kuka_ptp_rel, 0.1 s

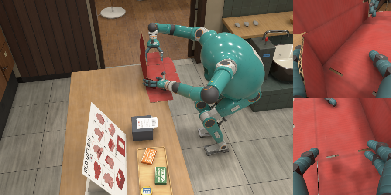R joints 75 74 -13 116 109 -78 65, 493 -142 47, 8 69 -72, 99 -15 -3, 92, tips 0 -55 146, 12 56 147, -12 53 147. L joints 125 89 -107 133 -36 -20 -159, 544 72 28, 58 -77 -24, -81 -53 -25, 104, tips 0 62 145, 12 -58 148, -12 -61 147. Torso joints 234. Base. Camera 741 1617 1218, -8 -75 -65, -99 13 -4

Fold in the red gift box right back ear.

R: PTP_REL {A1 -3.62, A2 -1.37, A3 4.42, A4 -5.74, A5 4.87, A6 -4.36, A7 -8.14}
R: GRIP(97.9)
L: PTP_REL {A1 -0.07, A2 -0.05, A3 0.02, A4 -0.03, A5 -0.05, A6 -0.02, A7 0.03}
L: GRIP(100.4)
L: SET_index({index_x 0.0, index_y -1.8, index_z 0.0})
